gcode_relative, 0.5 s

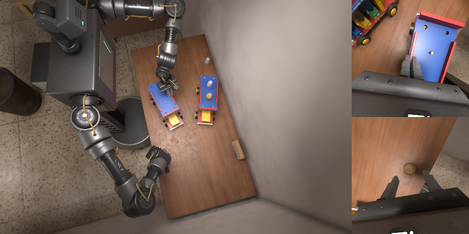R 337 -433 82, 18 -19 -97, -71 -71 0, 64. L 400 -29 174, 12 -29 -95, -91 -42 1, 5. Camera 402 -460 1310, 2 24 -97, 100 -7 0

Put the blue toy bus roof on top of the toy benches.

T1 G91 G1 X0.1 Y0.1 Z0.0
T2 G91 G1 X0.0 Y0.8 Z-10.6 A0.0 B0.0 C0.0 S0.4
